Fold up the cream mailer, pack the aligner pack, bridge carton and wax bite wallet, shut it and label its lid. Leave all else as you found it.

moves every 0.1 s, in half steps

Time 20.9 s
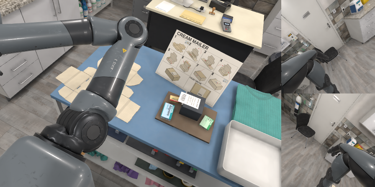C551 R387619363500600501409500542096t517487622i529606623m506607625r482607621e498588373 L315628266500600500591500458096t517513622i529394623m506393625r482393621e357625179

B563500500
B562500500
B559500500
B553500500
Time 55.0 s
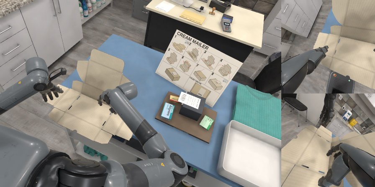C551 R484709391506600502419504558050t517501623i528591625m506544575r487540567e538650298 L425697381536578449544437435028t558397574i533357596m506347601r478356597e352674335

R453534516506462501500 L495494511494492499500
R466554513503478501500
R477570508
R488558503
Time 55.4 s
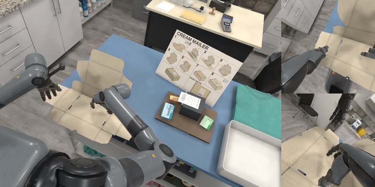C551 R475721394505600505410502543050t517501623i528591625m506544575r487540567e531654305 L425696382538576448546436439028t558397574i533357596m506347601r478356597e352673337

R496536501
R500524500
R502528499
R502530499i500502500
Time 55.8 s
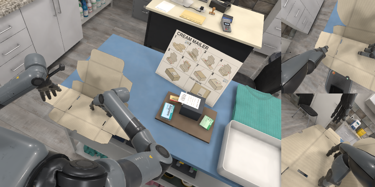C551 R474724395503600506410500543049t517501623i527590625m506544575r487540567e529655306 L425695381538577448545436438028t558397574i533357596m506347601r478356597e352673337

hold
Ri500503500 L500504507
Ri500504500
Rt500501501
Ri501505500
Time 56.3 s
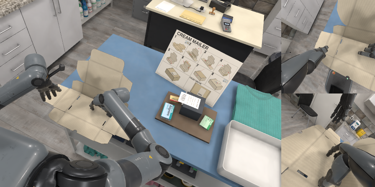C551 R474725395502600506410499543049t517500623i527589625m506544575r487540567e529655306 L425696381538577448545436438028t558397574i533357596m506347601r478356597e351673337

hold
Ri501506500 L502504511
Rt500501500i501507500
hold
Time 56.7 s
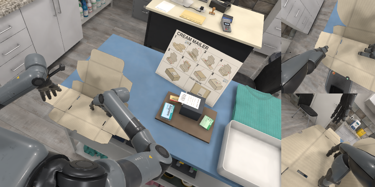C551 R474725395503600506410500543049t517501624i527589625m506544575r487540567e529655306 L425696382538577448545436438028t558397574i533357596m506347601r478356597e352673337

Ri501508500
L500502507
Rt499501500i501508499
Lt500502503i499504505m500508508r500501501
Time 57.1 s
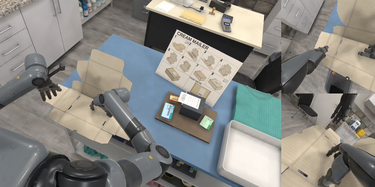C551 R474724395503600506410500543049t517502624i527590625m506544575r487540567e529655306 L425696382538577448545436438028t558397574i533357596m506348602r478356597e352673337

Rt499500500i501509499 Lt499509510i499510510m500550525r503527519
Ri501509499 Lt493515516i497522518m500597506r508579517
Lt483520516i497525518m500598457r509601477
R502530499 Lt480517511i498520512m500558440r505572442
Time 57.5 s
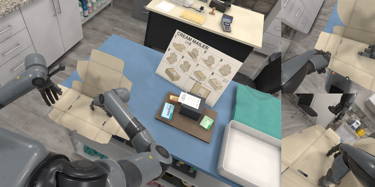C551 R474724395503600506410500543049t517502624i527590625m506544575r487540567e529655306 L425696382538577448545436438000t551411589i531378614m506445607r486436613e352673337

Ri501510499 Lt487511506
Li499506503
Lt497502501m500500496r500500494
Rt499499499i501510498 L497504507499498498500r500500498
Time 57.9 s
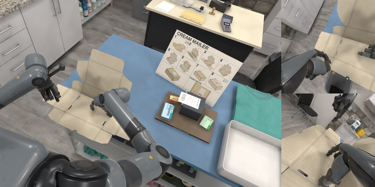C551 R475724395503600506410500543048t517502624i528590626m506544575r487540567e529655306 L425696382538577449545436438000t536422595i530390621m506460565r487463560e352673337

Ri501510498 L481506503493482490500t498501501e471496481
Rt499502500i500502500 L462510501487464480500t499501499e442490464
Rt500507501i499491501m500500497r500500497 L453512502483456475500e432486451
Rt500506501i499491501 L452512500483456475500t500500499e431482447
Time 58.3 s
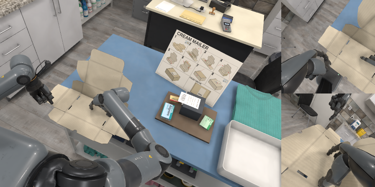C551 R474725395503600506410500543052t517500623i528594625m506544573r487540565e529655306 L417697381562565456549424457000t535423594i529390621m506460564r487462559e341671330

R505528497t500505501m500500497r500500497 L454512499485458477500e432474444
Ri499494501m500500497r500500497 L455512501485458477500e450482435
Rt500505501r500501498 L455512501483456475500e474500421
Rm500500499 L457514497483456475500
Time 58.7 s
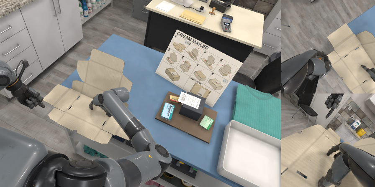C551 R474725395503600506410500543053t517500623i528594625m506544570r487541562e529655306 L408699381585547474543412483000t535423594i529390621m506460564r487462559e331668315

Rt500507501i499492501 L475518490487460477500
Rt500511501i499489501m500500498r500500498 L495520482491466482500
Rt501513501i499486501m500500497r500500497 L530524469494470487500e535520422
Rt501514501i499485501 L559528459498474489500e545520423
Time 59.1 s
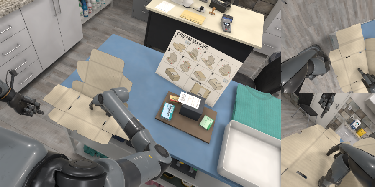C551 R474725395503600506410500543051t516501624i528593625m506544567r487541559e529655306 L410703375594534495534406498000t535423594i529390621m506460564r487462559e334671297

Rm500500497r500501498 L575528453501476490500
Rm500500497r500501498 L576528452500476493500
L575528453499476491500
L575528453501476490500
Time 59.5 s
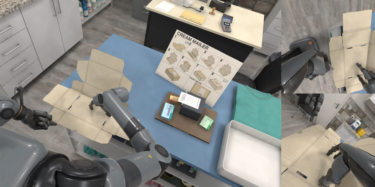C551 R474725395503600506410500543050t516502624i528593625m506544564r487542557e528655306 L426708364596527512527404502000t535423594i529390621m506460564r487462559e344673282

L574532456499476491500
L575534460499478491500
L574544470499486496500e539502472
L569548481e529510500
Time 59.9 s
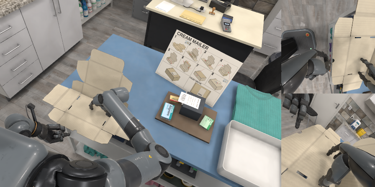C551 R474725395503600506410500543050t516502624i528593625m506544564r487542557e528655306 L442716356594522524522403505000t535423594i529390621m506460564r487462559e354672271

L543532493
L517512501
L502504503
Rt501512500m500501499r500501499
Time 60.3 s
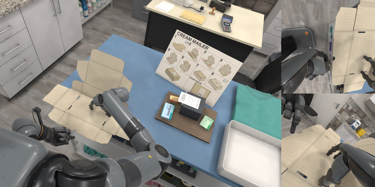C551 R474725395503600506410500543050t516502624i528593625m506544564r487542557e529655306 L446719355594522524522403505000t535423594i529390621m506460564r487462559e357673271

hold
hold
L525502520e496516534
Rt501510500i499488500 L548502533e509528557
Rt501508500i499489500 L544490533e520522544
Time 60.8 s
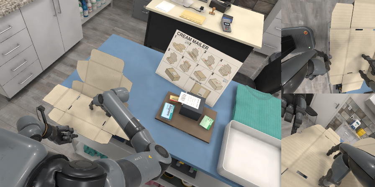C551 R474725395503600506410500543050t516502624i528593625m506545563r486543556e529656306 L451719358594522524522403505000t535423594i529390621m506460564r487462559e357676278

Rt501507501i499490501 L533474524
Rt501505501i500492501m500500501r500499501 L518456517
Rt501504501i500494501m500499503r500499502 L513442516i500501500
Rt501503500m500499504r500499503 L514438524
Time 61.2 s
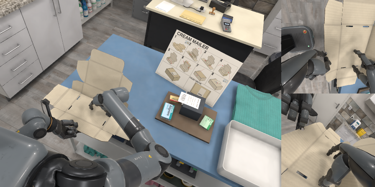C551 R474725395503600506410500543050t516502624i528593625m506545564r487542557e529655306 L455710362594523524522403506000t535423594i530387619m506460564r487462559e361679281

Rt501502500i500495500m500499504r500499504 L517442537i500504502
Rm500500503 L524454547
Ri500496501m500500503r500499503 L527466556i499506502e530518559
Rt501501500 L529482562i499508503
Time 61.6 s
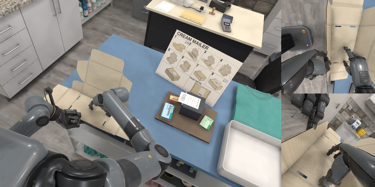C551 R474725395504600506410501543050t516502623i528594624m506544569r487541561e528655306 L458701369594523524522403506000t535423594i530385619m506460564r487462559e367682291

Rm500500502r500499502 L530498567502502499500i499509503
Rm500500502r500500502 L531514566
Ri500497500m500500502 L528526561i499508503
Rm500500502r500500502 L519530547i499506502
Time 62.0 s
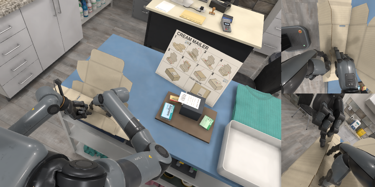C551 R474725395503600506410500543050t516502623i528594625m506544572r487541564e529655306 L465702382594523523522403506000t535423594i529393621m506460564r487462559e374684302

L511528531
Rt501500501 L507522522i500499500
R503528493
Rm500500501
